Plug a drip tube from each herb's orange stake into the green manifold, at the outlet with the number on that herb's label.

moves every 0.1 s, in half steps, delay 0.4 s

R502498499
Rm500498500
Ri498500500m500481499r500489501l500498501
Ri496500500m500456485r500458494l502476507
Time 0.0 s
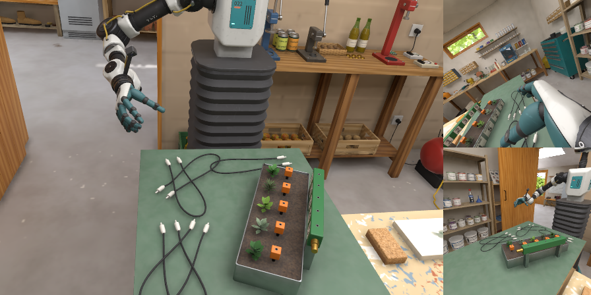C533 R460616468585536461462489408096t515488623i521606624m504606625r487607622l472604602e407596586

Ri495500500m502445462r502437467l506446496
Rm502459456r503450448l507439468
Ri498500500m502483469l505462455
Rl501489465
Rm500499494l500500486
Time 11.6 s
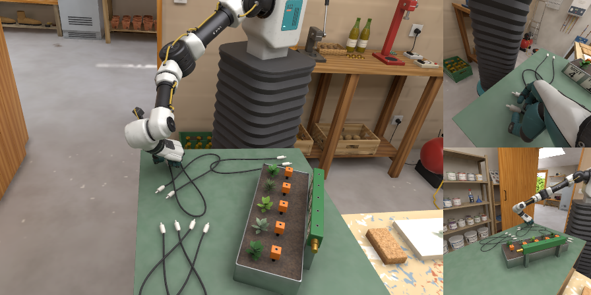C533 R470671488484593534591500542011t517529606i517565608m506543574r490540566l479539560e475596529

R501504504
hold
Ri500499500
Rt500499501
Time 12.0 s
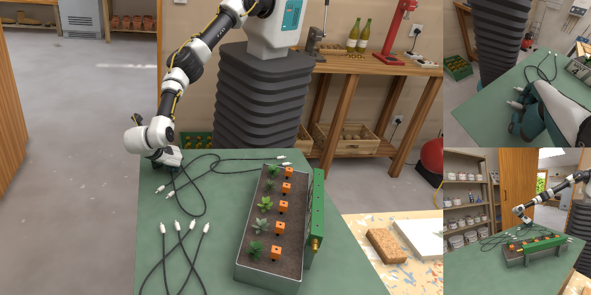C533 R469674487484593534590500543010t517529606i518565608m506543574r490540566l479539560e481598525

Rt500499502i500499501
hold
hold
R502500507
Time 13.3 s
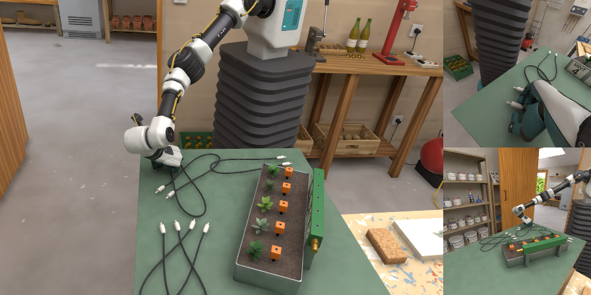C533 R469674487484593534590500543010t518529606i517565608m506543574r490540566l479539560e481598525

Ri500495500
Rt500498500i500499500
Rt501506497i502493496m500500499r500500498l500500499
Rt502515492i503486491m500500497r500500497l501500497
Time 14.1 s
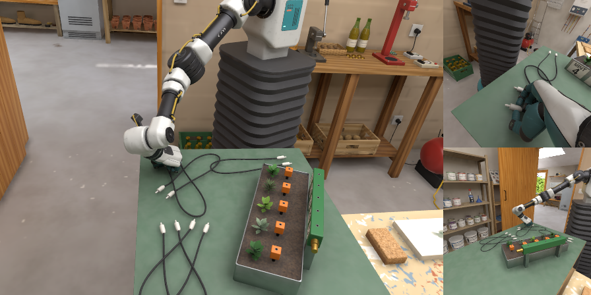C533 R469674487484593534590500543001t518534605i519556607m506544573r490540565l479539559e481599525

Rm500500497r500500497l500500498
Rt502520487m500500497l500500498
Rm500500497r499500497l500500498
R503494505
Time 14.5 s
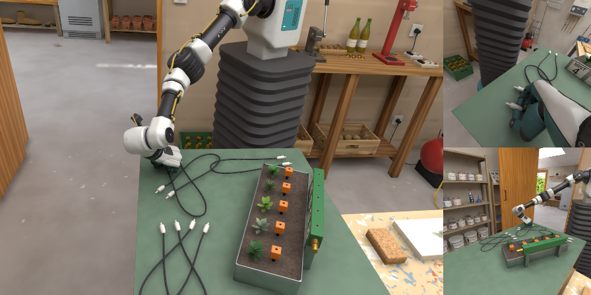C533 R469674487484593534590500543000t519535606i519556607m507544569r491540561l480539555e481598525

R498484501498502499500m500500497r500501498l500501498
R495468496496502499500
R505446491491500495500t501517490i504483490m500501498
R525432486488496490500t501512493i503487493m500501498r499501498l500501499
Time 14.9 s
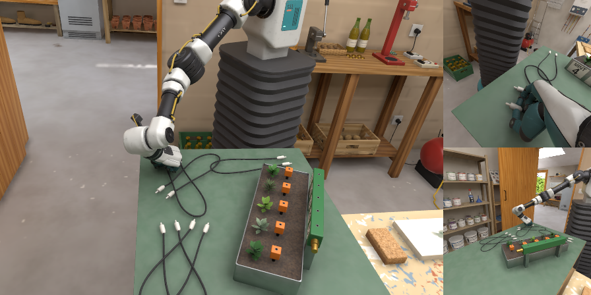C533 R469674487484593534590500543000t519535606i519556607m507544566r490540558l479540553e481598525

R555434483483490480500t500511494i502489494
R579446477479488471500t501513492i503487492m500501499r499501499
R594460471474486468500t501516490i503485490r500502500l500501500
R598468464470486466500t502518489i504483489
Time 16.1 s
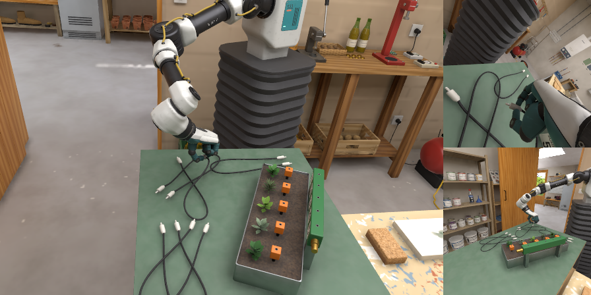C533 R507652471524596490577487563001t518535606i519556607m507545563r490543556l478542551e464579530

R601464483461502468500
R601466483459504469500
R603466488456506471500
R604468493455508475500
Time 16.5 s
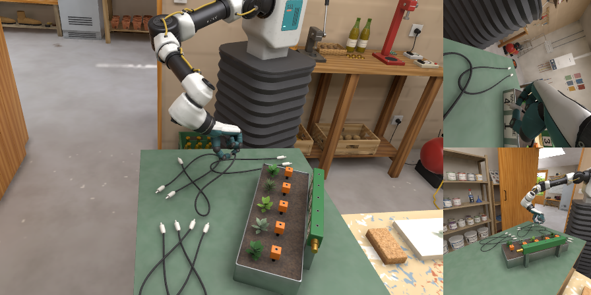C533 R527645466546584470571486568000t518535606i519556607m507545563r490543556l478542551e463575529

R606470499455510475500
R601474504455510475500
R588494507459508478500
R567516507468508482500
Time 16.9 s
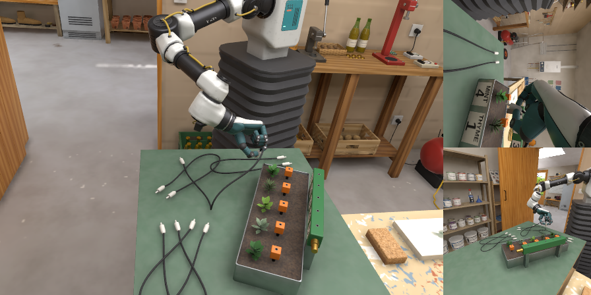C533 R545638463557565450571491569000t518535606i519556607m507545563r490543556l478542551e463576530

R542532506481506488500
R524532505t502519488i504482488
R510522503t501515491i503486491m500500499r500500499
Rt501510494i502490494m500500498r500501498l500500499
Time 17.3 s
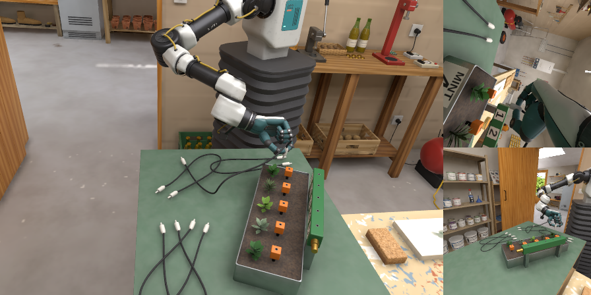C533 R564636463562537430575499566000t518535606i519556607m507545563r490543556l478542551e466593537

Rt501509495i502491495m500500499r500501499
hold
Rt500509495m500500501r500500501l501500501
hold
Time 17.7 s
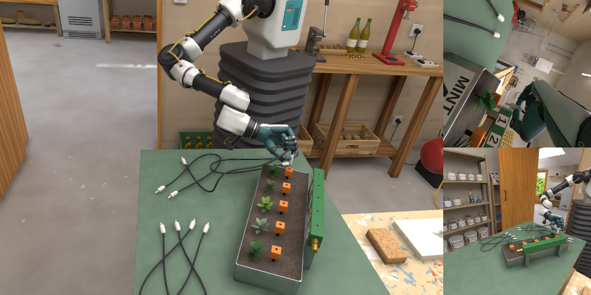C533 R567640463562532428576500565001t518535606i519556607m507545562r490543555l478542550e470601540

hold
R504498501
hold
hold
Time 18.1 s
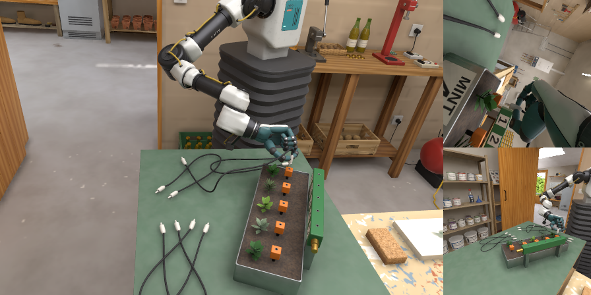C533 R567640463562532428576500565001t518535606i519556608m507545562r490544555l478542550e470601540

hold
R505506497505500497500
R507514498509500492500
R509516498508500494500
R506512502
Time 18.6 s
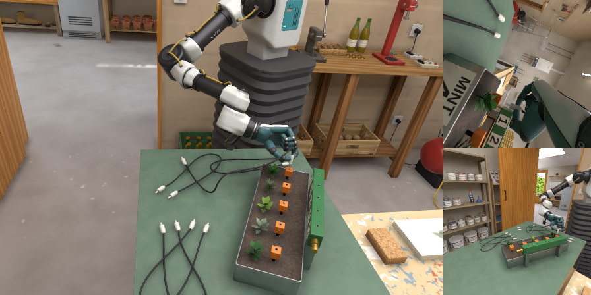C533 R567640463562533428576500565001t518535606i519556608m507545562r490544556l478542551e470602540

R504510501502500499500
R502510501503500497500
R502512501504500495500t501511494i501490494
R500512500506500493500t502513493i502488493
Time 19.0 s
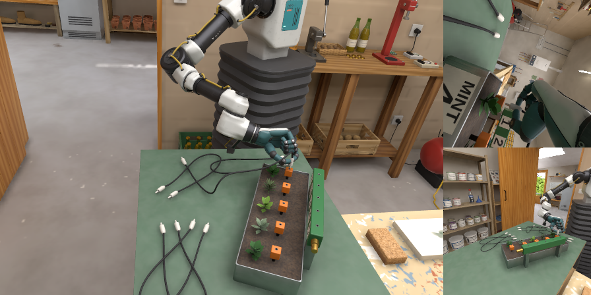C533 R568643463563533430576494565001t518535606i519556608m507545562r490544556l478542551e473605541

R502510501t503515492i503486492
Rt504517490i504484490
Rt504519488i504482488
Rt505521487i504480487
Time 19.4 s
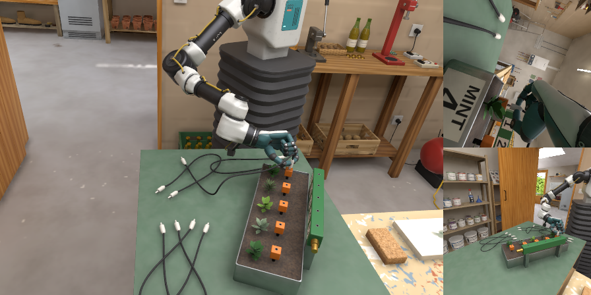C533 R568645463564533430576491565001t516535605i518557607m507545562r490544556l478542551e475607541

hold
R500508500502500494500
R497512497506500487500
R497516497506500485500
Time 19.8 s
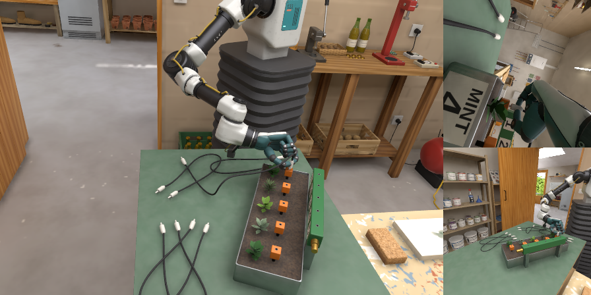C533 R568646463564533431575489565001t516535605i519556607m507545562r490544556l478542551e475607541

R501518498506500495500
R504520499502500501500
R503518503497502495500
R499520504499502489500
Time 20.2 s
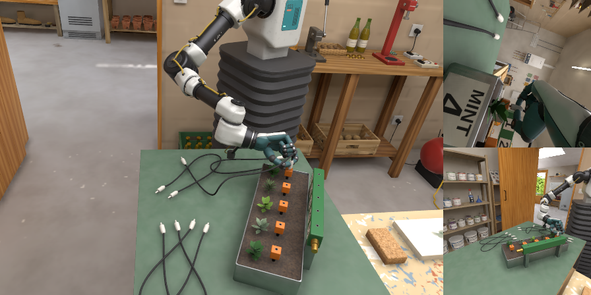C533 R568646463566532431575485565000t516535606i519556608m507545562r490544556l478542551e475607541

R496518499505500489500
Rt507520487i504480485
R501514498504500501500
R502514499500502506500
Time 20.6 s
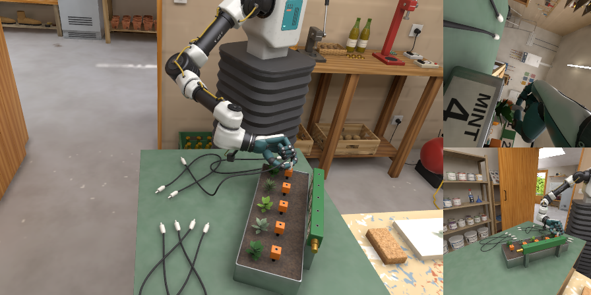C533 R567647463567528431574480564000t513536605i519556608m507545562r490544556l478542551e477609542

hold
hold
hold
R500506500496500507500
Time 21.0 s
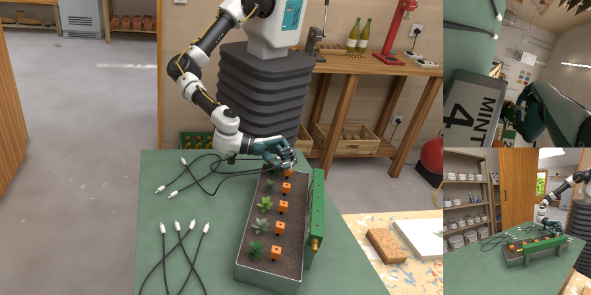C533 R567648463568528433573476564000t512536605i519556607m507545562r490544556l478542551e478610541

R500500500490500512500
R500498500487500515500
R500496500488500513500
R502496501
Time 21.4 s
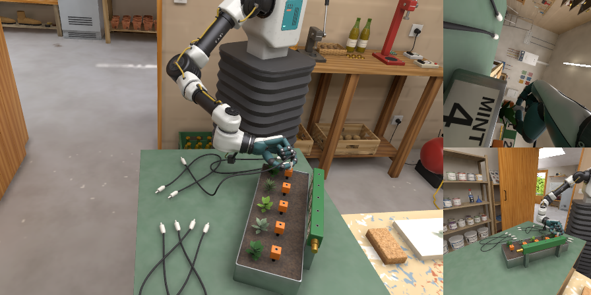C533 R567648463567529432574478564000t512536605i519556607m507545562r490544556l478542551e477609541

hold
hold
R502500501t504515491i503484490
Rt501505497i501494497
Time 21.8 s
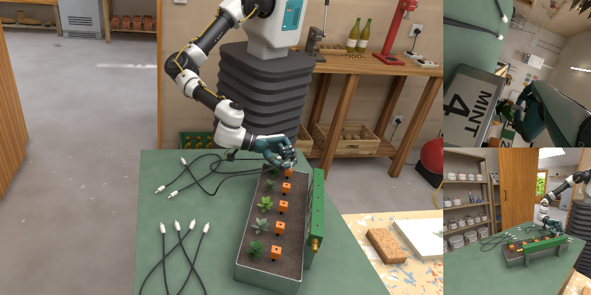C533 R567647463565530431575488565000t515536605i519556607m507545562r490544556l478542551e476608542

R500502500t500499500i500501500
Rt500496501i500503500
R502500499t500494501i499504499
Rt501492501i499507499m500499505r500498503l500498503
Rt502496500i499507500m500499506r500496504l500499503
Rt502499500i499504500m500500506r500498504l501498506
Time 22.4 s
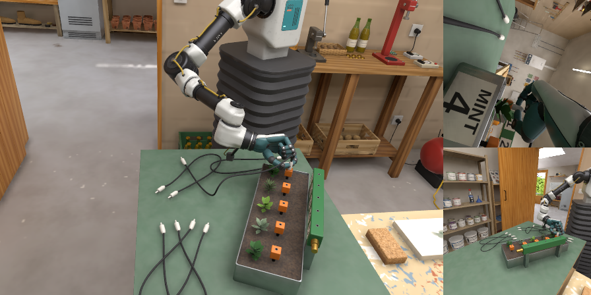C533 R567647463565530430575489565002t515535605i519559608m507545562r490544556l478542551e475608542

Rt502501500i500500501m500500506r500498504l500499504
R501496504i500499500m500500505r500498503l500500503
R495496509m500499504r500500505l500500502
R489494516
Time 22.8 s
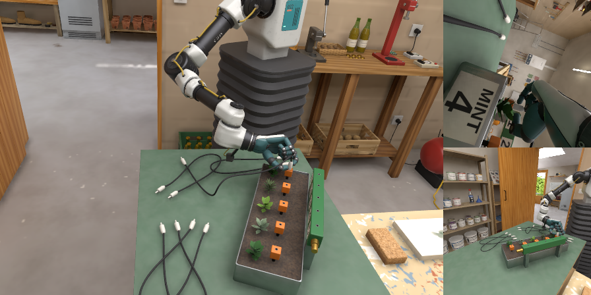C533 R567648463565530430575489565012t516528606i518566607m507544567r490541559l478541553e476608542

R483490522m500500502
R475488522506502502500l500500501
R464482517517504505500
R456486508533508509500
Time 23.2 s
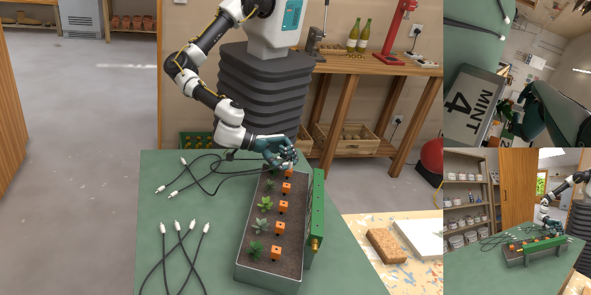C533 R566647464565530430575489565011t517528606i518565608m507544573r490540564l478540558e474606542

R451496503546514513500l501499501
R451508496554520516500
R450510492556522516500
R451510488556526516500
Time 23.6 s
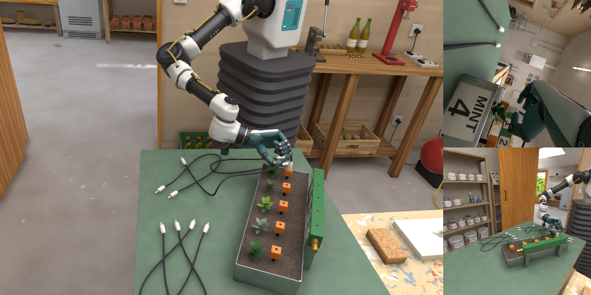C533 R560645467563537431577486563011t517529606i518565608m507544574r490540566l478540559e465594540

R451508484556530514500
R452506480552532513500
R451504475551536513500
R452504472547538511500
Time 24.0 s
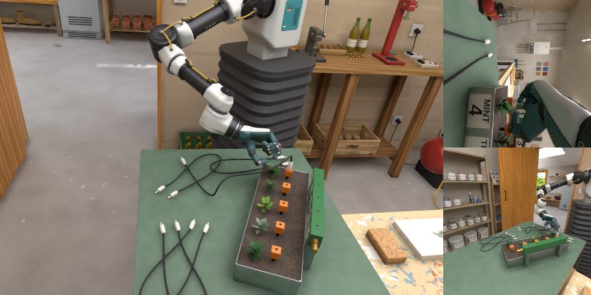C533 R551648467551562441585476547011t517529606i518565608m507544574r490540566l479539560e462584536

R453502468543542508500
R454502464541544508500
R453500459540546507500
R451502459536550506500
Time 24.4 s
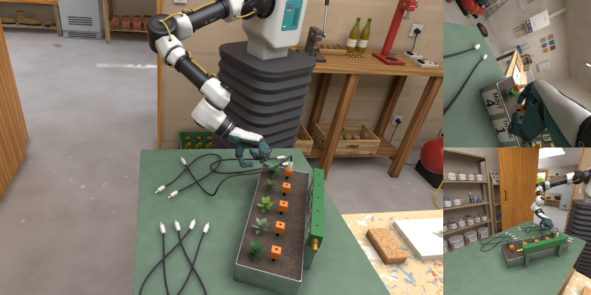C533 R538651463531587462595472513011t517529606i518565608m507544574r490540566l479539560e461575532

R451504459533554508500
R451506461531556507500
R453508461529556506500
R454510464527558506500
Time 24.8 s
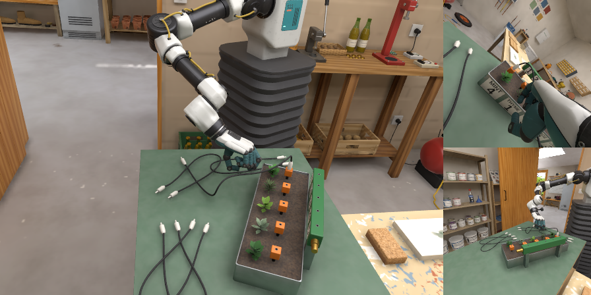C533 R529652457519596479595477482011t517529606i518565608m507544574r490540566l479539560e461576532

R457514469526560505500
R460516474521560506500
R463516477519560506500
R466516480515562506500
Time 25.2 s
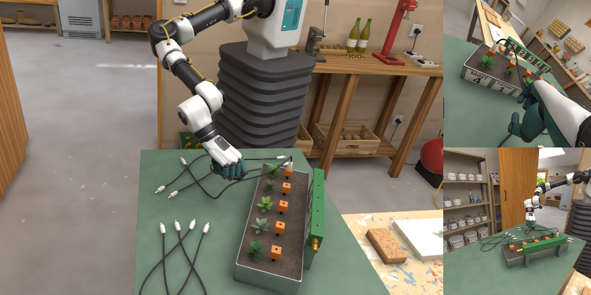C533 R517654448510600498579491440011t517529606i518565608m507544574r490540566l479539560e464584533

R468516482513564506500
R470514487510564507500
R472512490508564507500
R475510493507564506500
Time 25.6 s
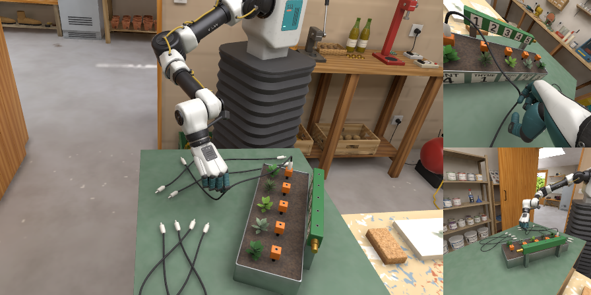C533 R508658443508599509548504412011t517529606i518565608m507544574r490540566l479539560e467592534

R476508495505564504500
R478506498503564503500
R477504500501564504500
R479500500499564504500
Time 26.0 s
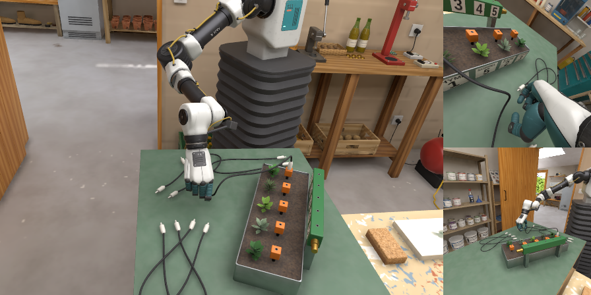C533 R502661440509599513511512401011t517529606i518565608m507544574r490540566l479539560e471598535

R479498502498564501500
R480498503496564501500
R479498507494564500500
R479496507492564500500
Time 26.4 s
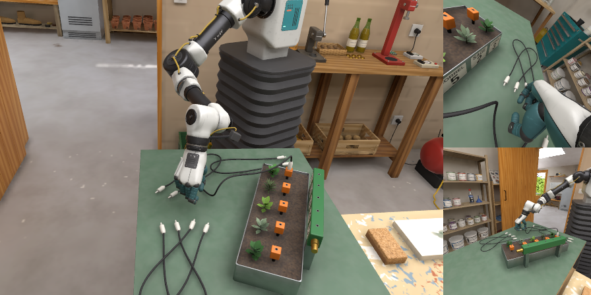C533 R497662439512599510462514409011t517529606i518565608m507544574r490540566l479539560e478606536

R478496510491562502500
R480496513491562502500
R482494513491562502500
R481494515489564501500
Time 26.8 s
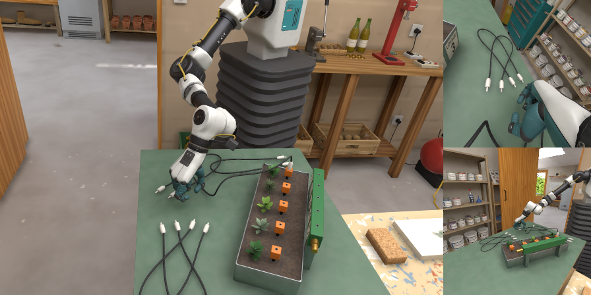C533 R492663439515599500426511434011t517529606i518565608m507544574r490540566l479539560e483610535

R481494515489562503500
R482494520488562505500
R483494522486562506500
R485496525485562508500
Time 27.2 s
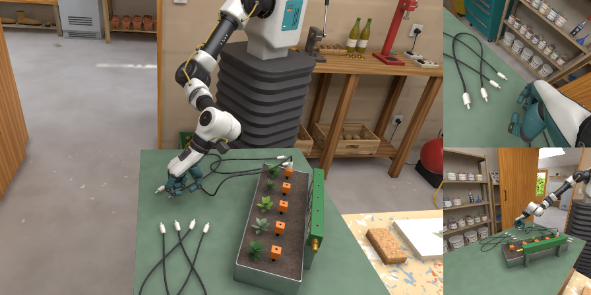C533 R488662441512599488405508471011t517529606i518565608m507544574r490540566l479539560e488613534

R486498525485560508500
R488502526485558508500
R490508526487552511500
R496516522491540510500
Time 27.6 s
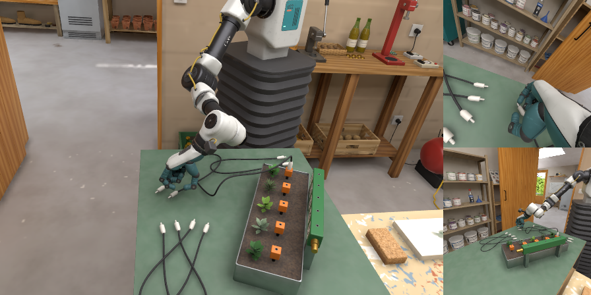C533 R484662444503597477400504508011t517529606i518565608m507544574r490540566l479539560e493614533

R499526516494526507500
R501524511497514503500
hold
hold
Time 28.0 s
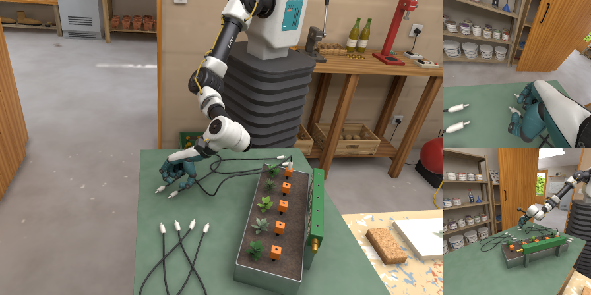C533 R481663449484594469413501549011t517529606i518565608m507544574r490540566l479539560e500617531

hold
hold
hold
R499496502
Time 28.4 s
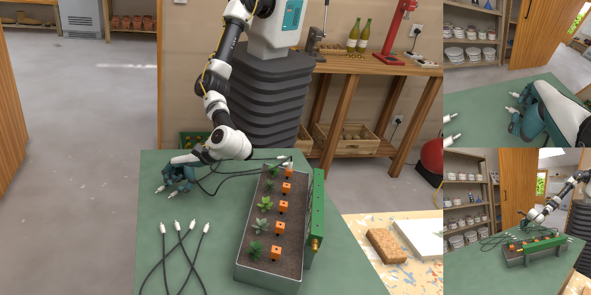C533 R480667450479593469418500557011t517529606i518565608m507544574r490540566l479539560e503617531

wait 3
R499510502500504500500
R499522502500506500500
R502526501500508500500
R502518501499506502500
R504512501
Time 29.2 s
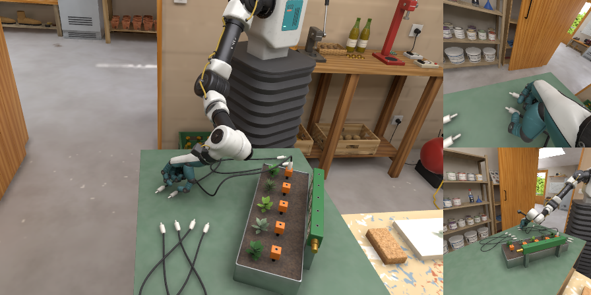C533 R480668450479593470418500557011t517529606i518565608m507544574r490540566l479539560e503617530

R504510501498502499500
R502506501
R499502502
hold
